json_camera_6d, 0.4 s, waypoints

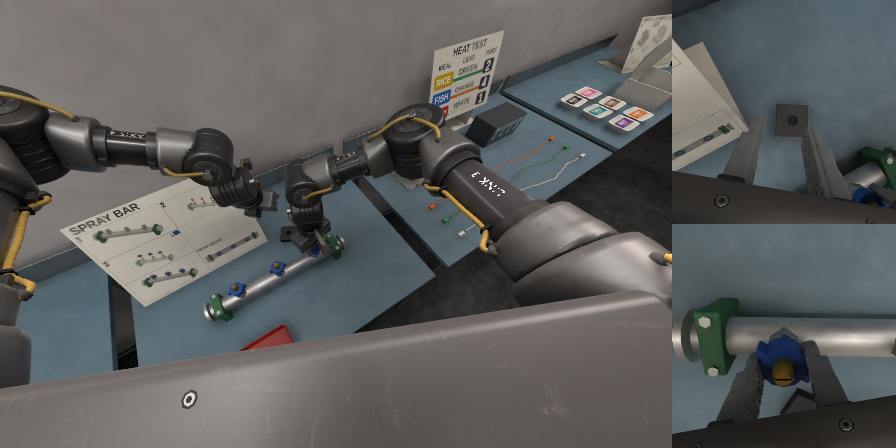R -70 77 711, 0 54 84, -70 60 -39, 36. L -208 -50 679, 4 13 99, 99 9 -5, 34. Base. Head -8 57. Camera 738, 0 -55 -84
{"right": {"position": [-0.070, 0.077, 0.711], "rotation": [0.712, 0.589, -0.381, -0.702, 0.597, -0.389], "gripper": 0.036}, "left": {"position": [-0.208, -0.050, 0.679], "rotation": [0.095, -0.987, 0.128, 0.995, 0.089, -0.053], "gripper": 0.034}, "base": [0.000, 0.000, 0.000], "head": [-0.140, 0.993]}

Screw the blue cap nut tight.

{"right": {"position": [-0.070, 0.078, 0.711], "rotation": [-0.080, 0.836, -0.543, -0.997, -0.068, 0.043], "gripper": 0.026}, "left": {"position": [-0.207, -0.050, 0.678], "rotation": [0.095, -0.987, 0.128, 0.995, 0.089, -0.052], "gripper": 0.034}, "base": [0.000, 0.000, 0.000], "head": [-0.140, 0.993]}
